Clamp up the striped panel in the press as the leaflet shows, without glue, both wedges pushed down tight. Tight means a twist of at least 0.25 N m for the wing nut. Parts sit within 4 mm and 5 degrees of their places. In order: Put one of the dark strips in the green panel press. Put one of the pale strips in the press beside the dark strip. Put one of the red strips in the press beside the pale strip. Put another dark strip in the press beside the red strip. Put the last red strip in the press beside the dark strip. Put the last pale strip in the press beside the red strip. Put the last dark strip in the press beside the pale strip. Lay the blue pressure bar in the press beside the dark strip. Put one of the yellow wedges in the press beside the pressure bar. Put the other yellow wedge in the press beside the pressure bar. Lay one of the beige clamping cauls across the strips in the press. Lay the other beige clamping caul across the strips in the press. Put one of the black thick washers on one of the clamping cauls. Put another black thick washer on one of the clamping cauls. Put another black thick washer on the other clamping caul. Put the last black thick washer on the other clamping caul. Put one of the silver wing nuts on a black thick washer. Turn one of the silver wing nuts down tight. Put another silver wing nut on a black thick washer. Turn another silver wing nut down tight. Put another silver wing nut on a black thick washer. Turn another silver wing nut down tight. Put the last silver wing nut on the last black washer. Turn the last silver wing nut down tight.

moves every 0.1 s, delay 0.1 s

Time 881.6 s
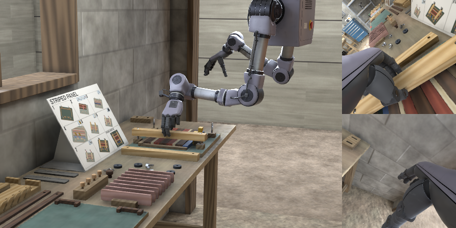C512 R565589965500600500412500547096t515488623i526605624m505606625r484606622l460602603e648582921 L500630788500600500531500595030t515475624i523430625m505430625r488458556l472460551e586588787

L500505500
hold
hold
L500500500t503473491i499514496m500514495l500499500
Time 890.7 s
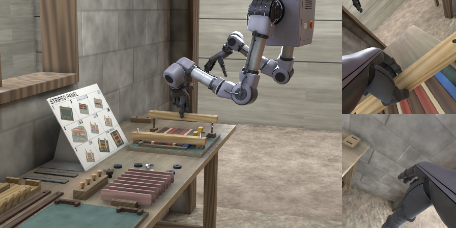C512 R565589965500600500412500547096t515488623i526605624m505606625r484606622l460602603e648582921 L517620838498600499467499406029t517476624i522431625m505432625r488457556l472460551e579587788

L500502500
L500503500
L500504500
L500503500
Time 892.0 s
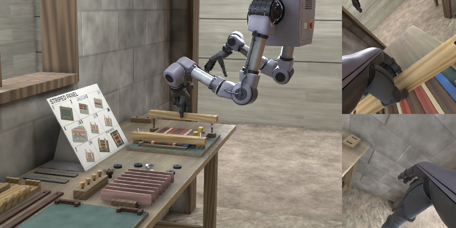C512 R565589965500600500412500547096t515488623i526605624m505606625r484606622l460602603e648582921 L517618838498600499467498406030t515476624i522431625m505431626r488457556l472460551e579587788

hold
hold
L500500500
hold
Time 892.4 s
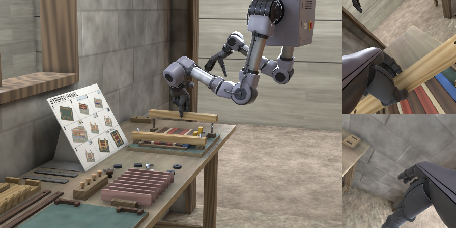C512 R565589965500600500412500547096t515488623i526605624m505606625r484606622l460602603e648582921 L517619838498600499467498406030t515476624i522431625m505431626r488457556l472460551e579587788

hold
hold
L499501500501499500500
L499504501501498499500
L499504501501498499500
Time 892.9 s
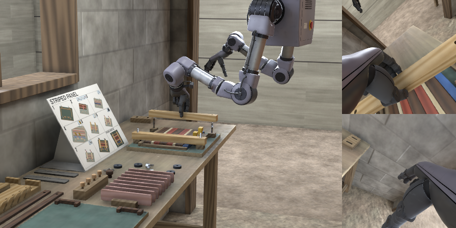C512 R565589965500600500412500547096t515488623i526605624m505606625r484606622l460602603e648582921 L517619838498600499467499406030t515476624i522431625m505431626r488457556l472460551e579587788

L499503501
L500503500
L500503499
L500503500
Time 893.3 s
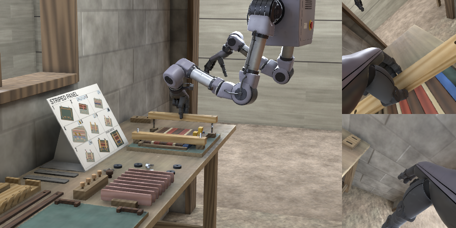C512 R565589965500600500412500547096t515488623i526605624m505606625r484606622l460602603e648582921 L517621838499600500469500405030t515476624i522431625m505431626r488457556l472460551e579587787

L500503500
L500502500
hold
hold
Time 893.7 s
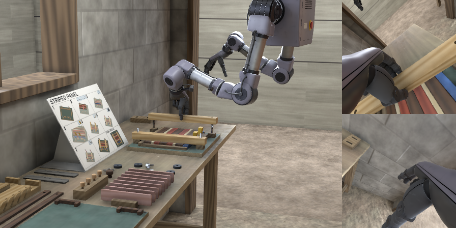C512 R565589965500600500412500547096t515488623i526605624m505606625r484606622l460602603e648582921 L517622838499600500469500405030t515476624i522431625m505431626r488457556l472460551e580587787

hold
L500507500
L500515500
L500518500
L500518500
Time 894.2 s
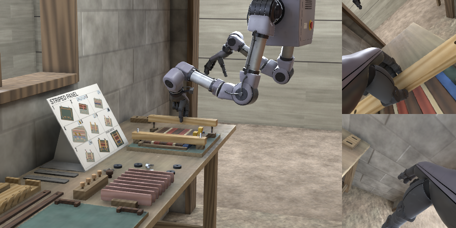C512 R565589965500600500412500547096t515488623i526605624m505606625r484606622l460602603e648582921 L517626838500600500469500405030t515476624i522431625m505431626r488457556l472460551e580587787

L500515500
L500510500
L500505500
hold
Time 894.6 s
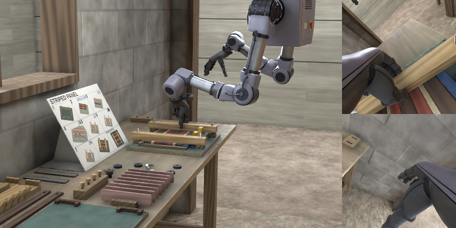C512 R565589965500600500412500547096t515488623i526605624m505606625r484606622l460602603e648582921 L517632838500600500469500405030t515476624i522431625m505431626r488457556l472460551e581587788

Lt505465486m500519492
hold
Lt503473491i499515496m500515495
Lt500490498i500505499m500505499
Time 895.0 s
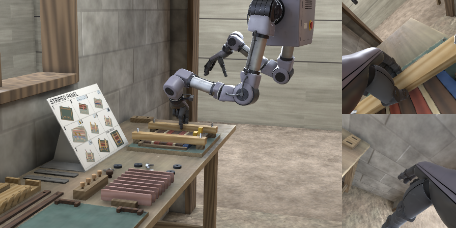C512 R565589965500600500412500547096t515488623i526605624m505606625r484606622l460602603e648582921 L517633838499600500469500405030t515476624i522431625m505431626r488457556l472460551e581587788

Lt499500500i500499500m500499500
Lt500501500
Li500499500m500499500
Lt500500499i500499500m500499500
